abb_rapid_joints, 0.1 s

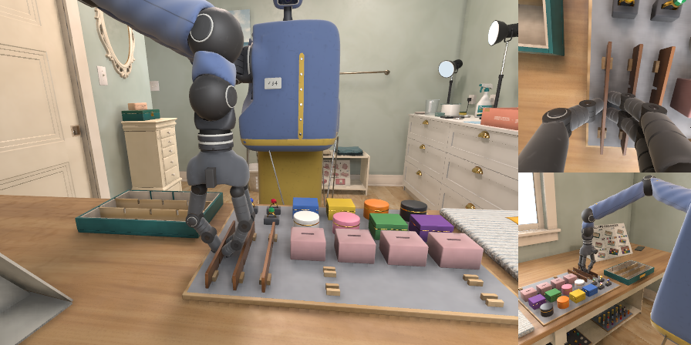R joints 108 23 -122 99 -63 13 73, 784 -85 800, 0 0 -100, -3 100 0, 3, tips 0 -13 177, 15 13 178, -15 12 178. Torso joints 586. Base. Camera 1246 64 1059, -95 -16 -26, -15 99 -2
MoveAbsJ [108.4,22.5,-122.3,98.9,-62.7,12.6,73.1], vmax, fine, tool0;
g_MoveTo 2.9;
Set_thumb [0.0,-12.8,177.1];
Set_index [15.2,12.9,178.0];
Set_middle [-15.2,12.5,178.4];
Set_torso [586.3];
Set_base [0.0,0.0,0.0];

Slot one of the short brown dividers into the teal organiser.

g_MoveTo 0.0;
Set_thumb [0.0,-11.8,177.1];
Set_index [15.2,11.9,178.0];
Set_middle [-15.2,11.5,178.4];
